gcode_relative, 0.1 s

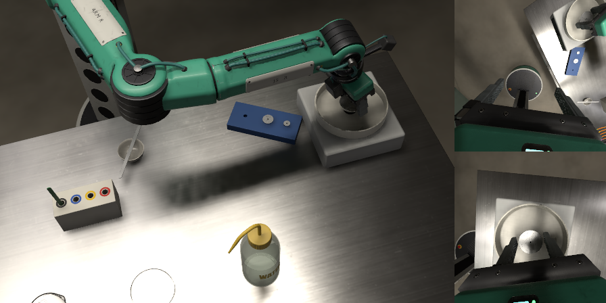R 720 -191 96, 15 21 -97, 83 -56 0, 56. L 501 -10 317, 0 0 -100, 0 -100 0, 110. Camera 863 -990 1097, -28 48 -83, 91 42 -6

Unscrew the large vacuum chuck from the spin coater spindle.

T1 G91 G1 X-0.6 Y-0.3 Z-0.2 A0.0 B0.0 C2.4 S16.4
